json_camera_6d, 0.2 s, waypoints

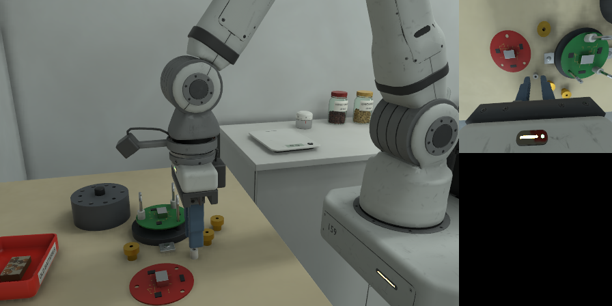R -53 122 577, -1 95 32, -27 -31 91, 21. Base. Camera 343, 1 -95 -32
{"arm": {"position": [-0.053, 0.122, 0.577], "rotation": [-0.962, 0.076, -0.263, -0.274, -0.313, 0.909], "gripper": 0.021}, "base": [0.000, 0.000, 0.000]}

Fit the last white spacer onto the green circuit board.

{"arm": {"position": [-0.053, 0.134, 0.581], "rotation": [-0.962, 0.077, -0.263, -0.274, -0.312, 0.910], "gripper": 0.021}, "base": [0.000, 0.000, 0.000]}
